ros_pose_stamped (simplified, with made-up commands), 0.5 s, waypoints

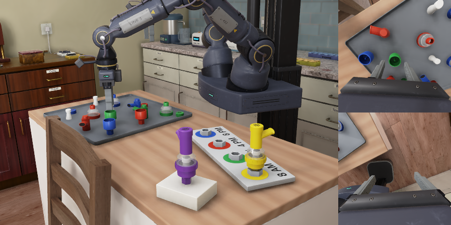R 351 -295 236, 0 0 -100, 0 -100 0, 110. L 602 219 79, 0 0 -100, -16 -99 0, 54. Base. Camera 707 1430 421, -24 -92 -30, -97 26 -3
right_pose: {position: {x: 0.3512, y: -0.2946, z: 0.2363}, orientation: {x: 1.000, y: -0.001, z: 0.000, w: 0.000}}
right_gripper: {position: 0.1100}
left_pose: {position: {x: 0.6019, y: 0.2192, z: 0.0790}, orientation: {x: 0.997, y: -0.082, z: 0.000, w: 0.001}}
left_gripper: {position: 0.0538}
base: {forward: 0.0000, left: 0.0000, turn_left: 0.000}

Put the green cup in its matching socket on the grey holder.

right_pose: {position: {x: 0.3514, y: -0.2946, z: 0.2362}, orientation: {x: 1.000, y: -0.001, z: 0.000, w: 0.000}}
left_pose: {position: {x: 0.6038, y: 0.2182, z: 0.0425}, orientation: {x: 0.997, y: -0.082, z: -0.001, w: 0.002}}
base: {forward: -0.0002, left: 0.0001, turn_left: 0.000}
